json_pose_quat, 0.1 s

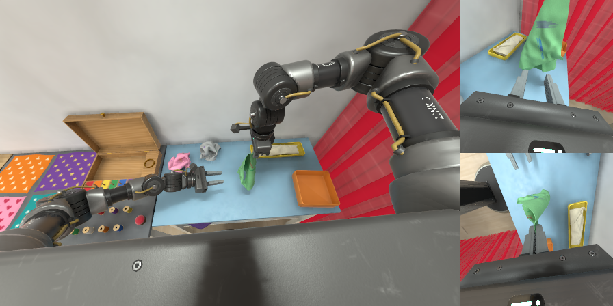R 429 -133 341, 0 0 -100, 100 0 0, 2. L 419 15 170, 16 -94 -31, -99 -16 0, 34. Base. Head -5 57. Camera 120 -6 839, 54 -5 -84, -9 -100 0
{"right": {"position": [0.429, -0.133, 0.341], "rotation": [0.001, -0.708, -0.706, -0.001], "gripper": 0.002}, "left": {"position": [0.419, 0.015, 0.170], "rotation": [0.379, 0.618, -0.524, 0.448], "gripper": 0.034}, "base": [0.000, 0.000, 0.000], "head": [-0.086, 0.995]}

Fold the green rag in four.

{"right": {"gripper": 0.000}, "left": {"position": [0.419, 0.014, 0.170]}, "base": [0.000, 0.000, 0.001], "head": [-0.083, 0.996]}
